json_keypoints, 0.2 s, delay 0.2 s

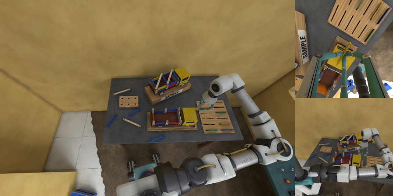R 371 -485 996, 1 -1 -100, -97 23 -1, 0, tips 0 -9 199, 4 3 199, -5 4 199. Base. Camera 103 -29 1811, 48 -12 -87, -26 -97 -1
{"arm": {"points": [369.4, -484.3, 1116.0, 380.9, -487.3, 996.2, 361.0, -482.6, 995.9], "thumb": [0.0, -8.6, 198.8], "index": [3.7, 3.5, 198.8], "middle": [-5.0, 3.6, 198.8]}, "base": [0.0, 0.0, 0.000]}

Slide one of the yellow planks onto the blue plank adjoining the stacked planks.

{"arm": {"points": [405.7, -379.0, 1119.1, 417.9, -382.2, 999.4, 398.4, -377.6, 998.9], "thumb": [0.0, 2.0, 194.8], "index": [-7.6, -4.7, 192.9], "middle": [7.1, -4.2, 193.3]}, "base": [0.1, 0.0, 0.000]}
